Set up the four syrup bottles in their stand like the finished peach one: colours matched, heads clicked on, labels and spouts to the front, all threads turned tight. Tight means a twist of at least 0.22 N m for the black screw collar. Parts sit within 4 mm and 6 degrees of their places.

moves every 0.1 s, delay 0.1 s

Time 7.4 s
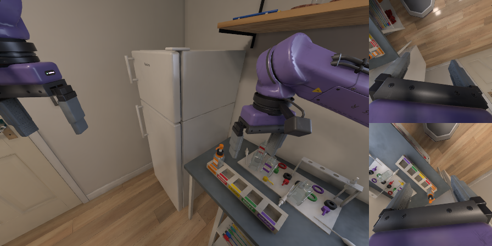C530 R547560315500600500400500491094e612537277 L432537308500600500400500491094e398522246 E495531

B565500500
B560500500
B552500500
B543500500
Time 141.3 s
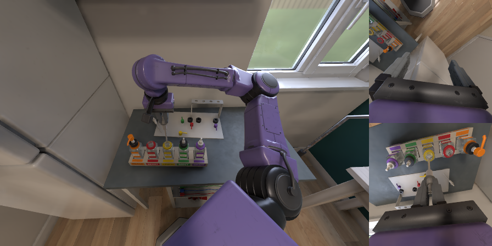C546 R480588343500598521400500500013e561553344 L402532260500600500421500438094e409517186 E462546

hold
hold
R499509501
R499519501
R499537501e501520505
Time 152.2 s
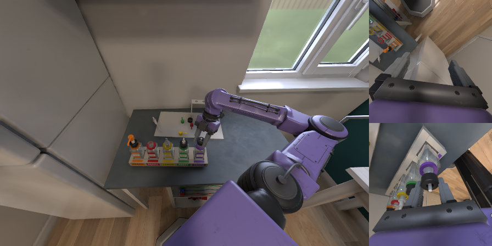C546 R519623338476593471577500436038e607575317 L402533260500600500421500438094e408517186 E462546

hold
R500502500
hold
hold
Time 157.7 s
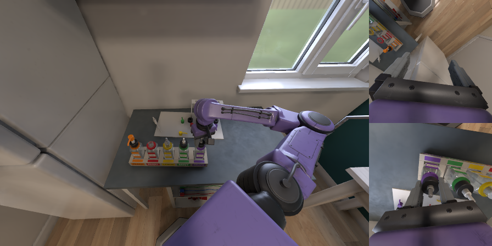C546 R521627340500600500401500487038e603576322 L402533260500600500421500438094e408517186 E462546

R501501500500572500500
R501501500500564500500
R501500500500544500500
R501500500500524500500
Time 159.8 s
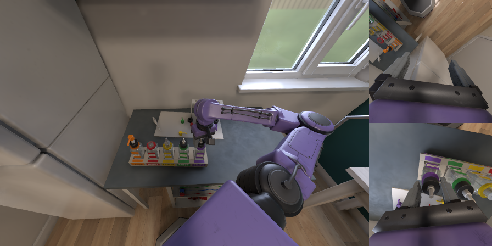C546 R521627340500600500417500445047e603576322 L402533260500600500421500438094e408517186 E462546

R500500500500424500500
R500500500500424500500
R500500500500424500500
R500500500500424500500
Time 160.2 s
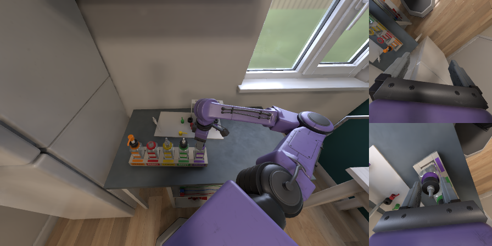C546 R521627340500600500487500401047e603576322 L402533260500600500421500438094e408517186 E462546

R500500500500425500500
R500500500501425500500
R500500499501425500500
R500500500501424500500
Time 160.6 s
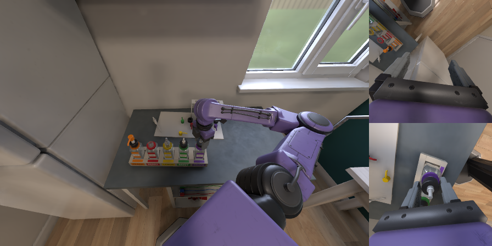C546 R521627340500600500566500425047e603577322 L402533260500600500421500438094e408517186 E462546

R500500500500424500500
R500500500500424500500
R500500500500424500500
R500499500500424500500
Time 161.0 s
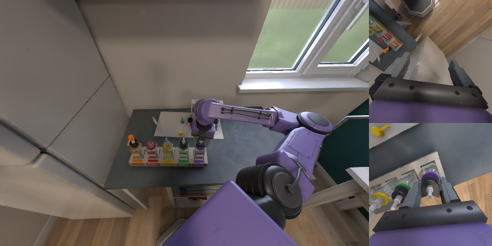C546 R521627340500600500600500500047e603577322 L402533260500600500421500438094e408517186 E462546

R500500500500424500500
R500500500500427500500
R500500500500432500500
R500500500500446500486
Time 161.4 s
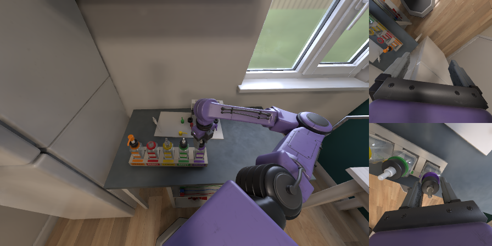C546 R521627340500600500568500574047e603577323 L402533260500600500421500438094e408517186 E462546

R500500500500467500500
hold
R501500500500495500500
R501500500500509500494
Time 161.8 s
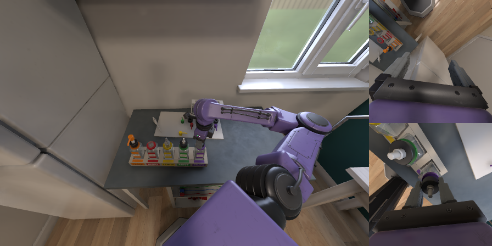C546 R521627340500600500544500590038e603577323 L402533260500600500421500438094e408517186 E462546

R500500500500528500500
R500500500500548500500
R500500500500563500500
R500500500500571500500
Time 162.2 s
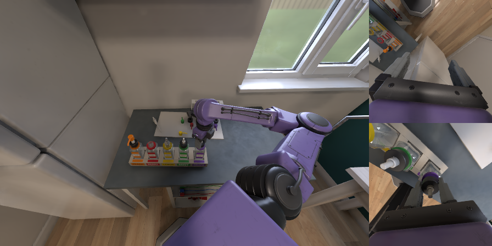C546 R521627340500600500577500564038e603577322 L402533260500600500421500438094e408517186 E462546

R500500500500574500500
R500500500500575500500
R500500500500575500500
R501500500500576500500
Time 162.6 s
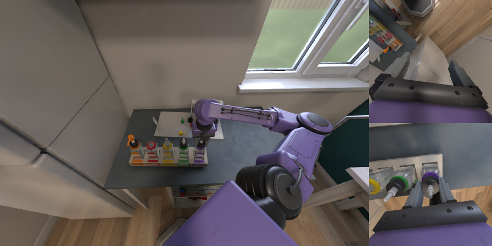C546 R521627340499600500599500486038e603577322 L402533260500600500421500438094e408517186 E462546

R501500500500576499500
R501500500500576499500
R500500500500576499500
R500500500500575499500
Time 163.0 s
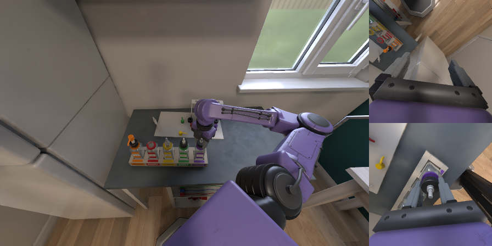C546 R521627340499600500563500423038e603577322 L402533260500600500421500438094e408517186 E462546

R500500500500575500500
R501500500500576500500
R501500500500576500500
R501500500500576500500
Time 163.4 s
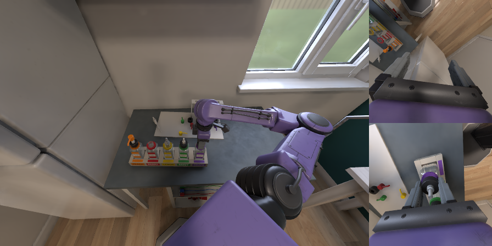C546 R521627340499600500473500404038e603577322 L402533260500600500421500438094e408517186 E462546

R500500500500576500500
R500500500500576500500
R500500500500576500500e499495501 Le500500500
R501500500500575500500
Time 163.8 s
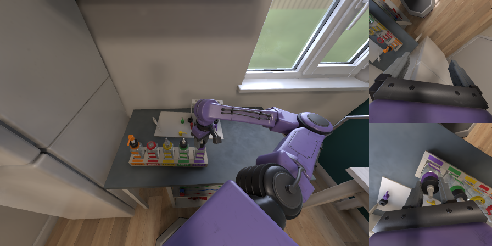C546 R521627340499600500410500457038e603577322 L402533260500600500421500438094e408517186 E462546

R501500500500575500500
R501500500500573500500
R501500500500569499500
R501500500500555499500
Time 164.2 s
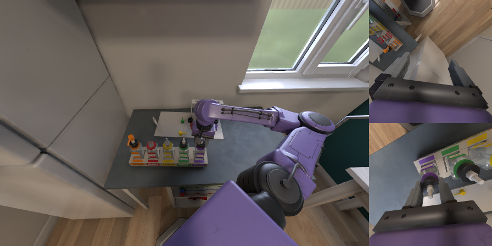C546 R521627340499600500404499528038e604576322 L402533260500600500421500438094e408517186 E462546

R500500500500534499500
hold
hold
hold
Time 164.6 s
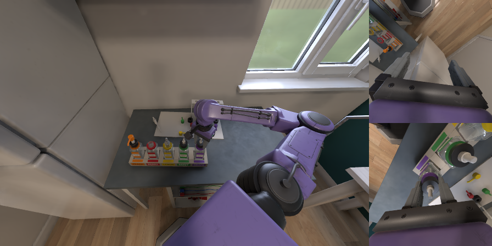C546 R521627340500600500422500562038e603576322 L402533260500600500421500438094e408517186 E462546

hold
R501500500500500500510
R501500500500500500509
hold
hold
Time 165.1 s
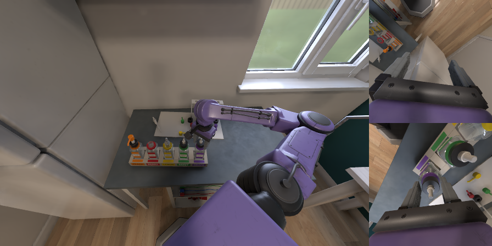C546 R521627340500600500422500562047e603576322 L402533260500600500421500438094e408517186 E462546

R500500499500497500500
R500500499500481500500
R500500500500462500500
R500500500500444500500
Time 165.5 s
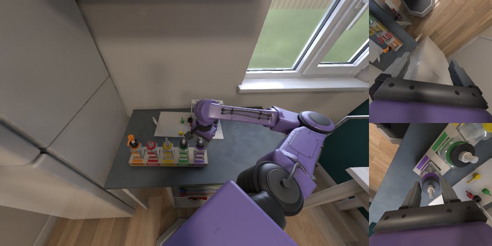C546 R521627340500600500416500554047e603576322 L402533260500600500421500438094e408517186 E462546

R500500500500433500500
R500500500500428499500
R500499500500426499500
R500500500500425500500
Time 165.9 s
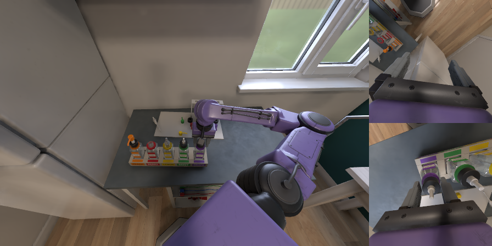C546 R521627340500600500400500495047e603576322 L402533260500600500421500438094e408517186 E462546

R500500500500425500500
R500500500500425500500
R500500500500425500500
R500500500500425500500
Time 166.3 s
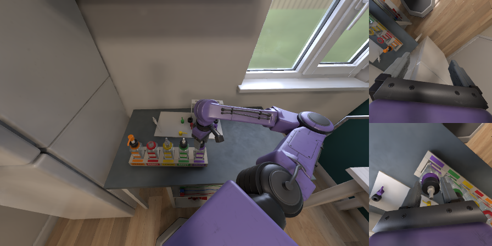C546 R521627340500600500446500416047e603576322 L402533260500600500421500438094e408517186 E462546

R500500500500425500500
R500500500501425500500
R500500500501425500500
R500500500500425500500
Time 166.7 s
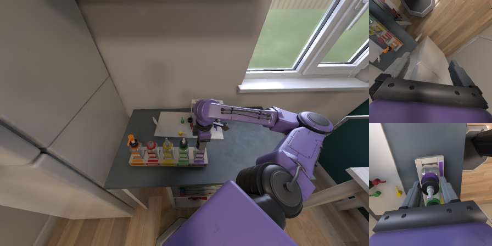C546 R521627340500600500517500401047e603577322 L402533260500600500421500438094e408517186 E462546

R500500500500425500500
R500499500500425500500
R500499500500425500500
R500500500500425500500
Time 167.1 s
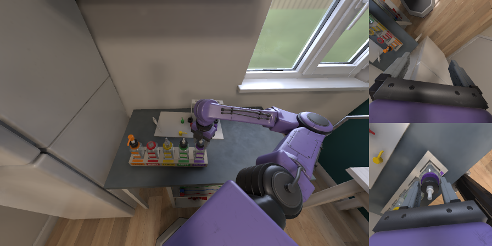C546 R521627340500600500590500456047e603577322 L402533260500600500421500438094e408517186 E462546

R500500500500425500500
R500500500500425500500
R500500500501426500500
R500500500500430500500
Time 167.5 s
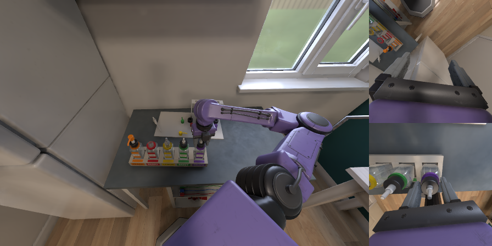C546 R521627340500600500592500538047e603577322 L402533260500600500421500438094e408517186 E462546

R500500500500437500486
R500500500500456500500
R500500500
hold
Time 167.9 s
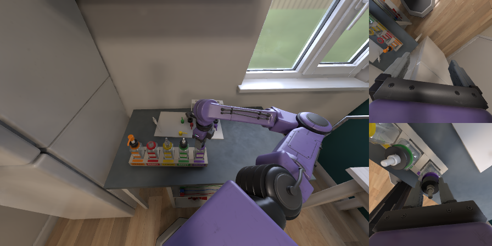C546 R521627340500600500550500587038e603577323 L402533260500600500421500438094e408517186 E462546

R500500500500501500495
R500500500500518500500
R500500500500538500500
R500500500500556500500
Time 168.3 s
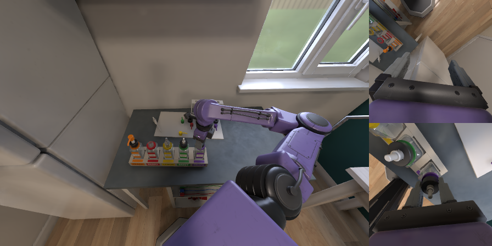C546 R521627340500600500555500584038e603577323 L402533260500600500421500438094e408517186 E462546

R500500500500567500500
R500500500500572500500
R500500500500574500500
R500500500500575500500
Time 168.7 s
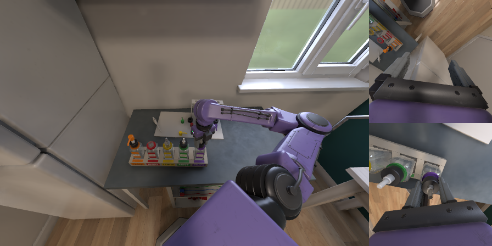C546 R521627340500600500597500525038e603577323 L402533260500600500421500438094e408517186 E462546

R501500500500575500500
R501500500500575500500
R501500500500575500500
R500500500500575499500
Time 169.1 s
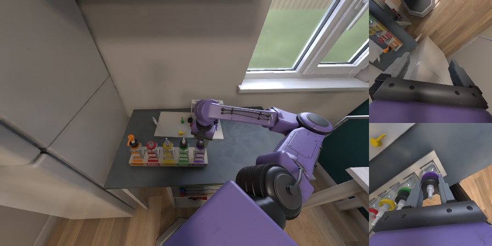C546 R521628340499600500583500445038e604577322 L402533260500600500421500438094e408517186 E462546

R500500500500575499500
R500500500500575499500
R501500500500576500500
R501500500500576500500e500496500
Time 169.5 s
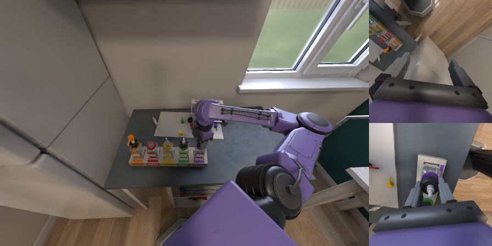C546 R521628340500600500524500403038e603577322 L402533260500600500421500438094e408517186 E462546

R501500500500575500500
R500501500500575500500
R500501500500575499500
R500501500500575499500
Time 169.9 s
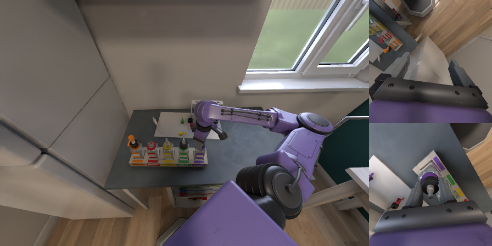C546 R521629340499600500435500424038e603577322 L402534260500600500421500438094e408518186 E462546

R501501500500575500500
R501500500500575500500
R501500500500575500500
R501500500500571500500
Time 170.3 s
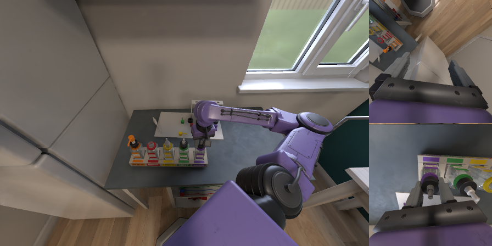C546 R521629340499600500400499498038e603577322 L402534260500600500421500438094e408518186 E462546

R501500500500563499500
R501500500500543499500
R501500500500524499500
hold
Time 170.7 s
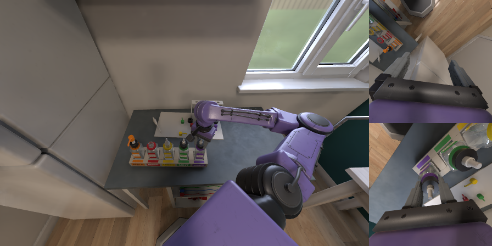C546 R521629340499600500419499559038e603577322 L402534260500600500421500438094e408518186 E462546

hold
hold
hold
R500500499500500500510
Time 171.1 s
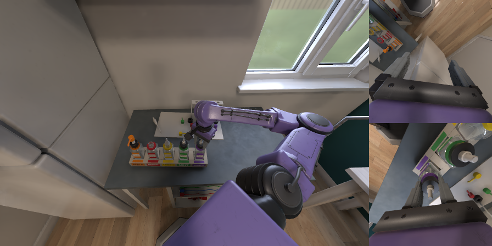C546 R521629340499600500422499563038e603577322 L402534260500600500421500438094e408518186 E462546

R500500499500500500509
hold
R500500500
R500500500500490499500
R500500500500472499500
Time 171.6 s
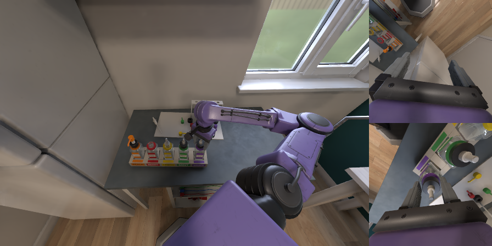C546 R521629340499600500422499563047e603577322 L402534260500600500421500438094e408518186 E462546

R500500500500453500500
R500500500500439500500
R500500500500432500500
R500499500500429500500
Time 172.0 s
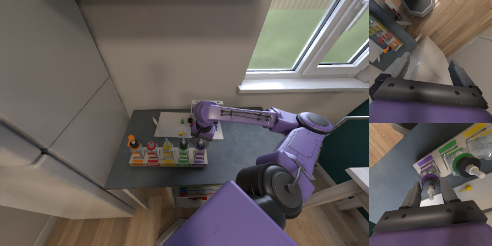C546 R521629340500600500401500516047e603577322 L402534260500600500421500438094e408518186 E462546

R500500500500428500500
R500500500500427500500
R500500500500427500500
R500500500500427500500
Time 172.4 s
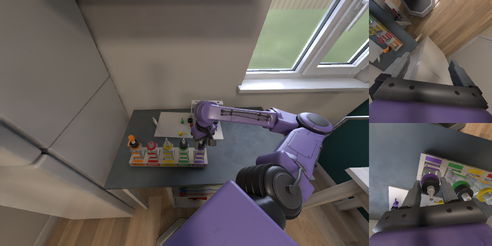C546 R521629340499600500420499440047e603577322 L402534260500600500421500438094e408518186 E462546

R500500500500427499500
R500500500501427500500
R500499500501427500500
R501500500500427500500
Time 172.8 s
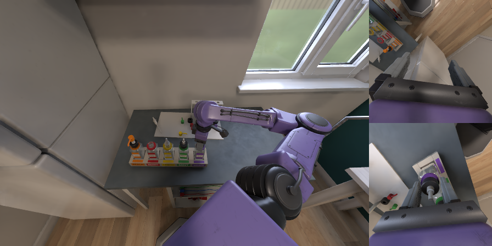C546 R521629340500600500480500402047e603577322 L402534260500600500421500438094e408518186 E462546

R501500500500427500500
R500500500500427500500
R500500500500427500500
R500500500500427500500
